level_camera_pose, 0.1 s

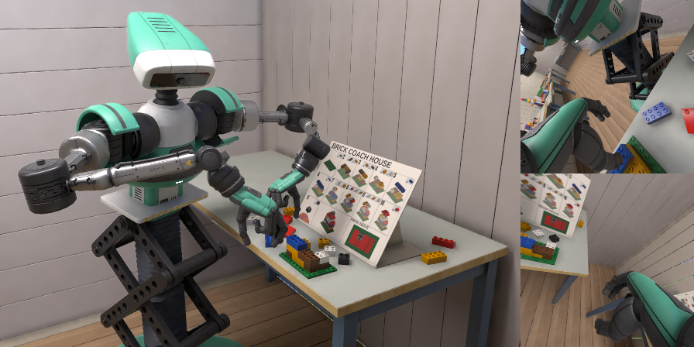R -5 466 1006, 1 100 0, 100 -1 -2, 44, tips 15 17 124, 24 77 125, 6 77 125, -10 40 66, -22 39 60. L 57 542 1338, 3 98 -17, 98 0 18, 66, tips 15 -6 124, 24 -87 125, 6 -87 125, -10 -40 66, -21 -40 59. Base. Camera 1426, 0 30 96, 100 1 0
R499616501501600500600499498044t500500500i500500500m500500500r500500500l500500500 L514636584503598483598500518066t500500500i500500500m500500500r500500500l500500500 B500500500

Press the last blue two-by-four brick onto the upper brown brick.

R499616502501600500600499498044r500500499l500499500 L514636585503598483598500518066l501500499 B497492555
